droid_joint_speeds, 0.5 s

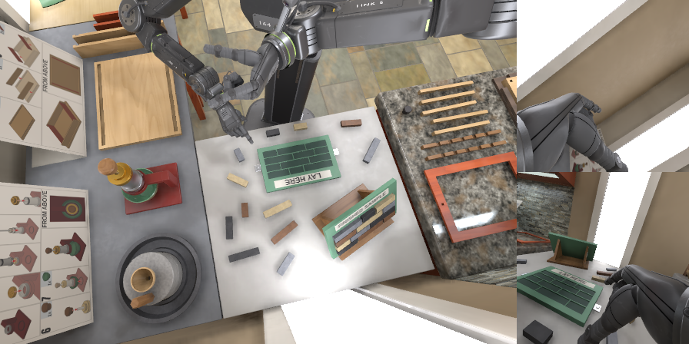R joints 20 58 -59 132 28 -28 51, 360 -49 113, -2 56 -83, 83 47 30, 60, tips 13 -11 103, 13 88 104, 5 37 62, -9 34 55, -18 33 50. L joints 137 30 -113 130 17 -60 -147, 479 -54 557, 40 -91 11, -92 -40 5, 60, tips 13 11 103, 13 -88 104, 5 -37 62, -9 -34 55, -18 -32 51. Torso joints 844. Base. Camera 718 96 938, -27 -8 -96, -29 96 0

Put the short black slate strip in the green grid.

[0.03, -0.17, -0.07, -0.03, 0.34, -0.21, 0.00, 0.25, 0.000, 0.000, 0.000, 0.000, 0.000, 0.000, 0.000, 0.000, 0.000, 0.000, 0.000, 0.000, 0.000, 0.000, 0.000, 0.00, 0.00, 0.00, 0.00, 0.00, 0.00, 0.00, 0.25, 0.000, 0.000, 0.000, 0.000, 0.000, 0.000, 0.000, 0.000, 0.000, 0.000, 0.000, 0.000, 0.000, 0.000, 0.000, 0.000, 0.000, 0.000, 0.000]
